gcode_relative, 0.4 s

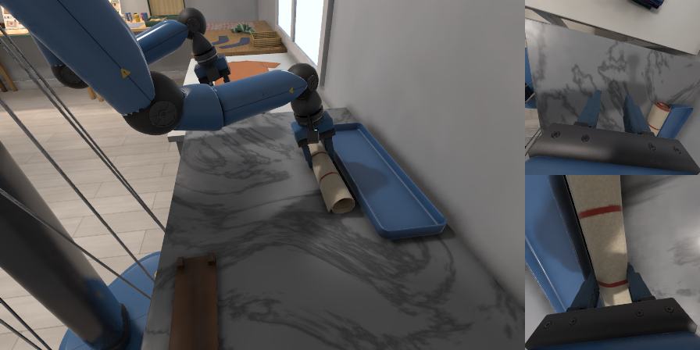R 600 -181 25, 27 -11 -96, -89 35 -29, 47. L 468 141 108, 28 -11 -96, 89 -35 30, 40. Base. Camera 188 -635 446, 36 70 -62, 88 -48 -3

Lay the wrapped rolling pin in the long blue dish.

T1 G91 G1 X7.6 Y-9.4 Z41.2 A0.0 B0.0 C0.0 S38.0
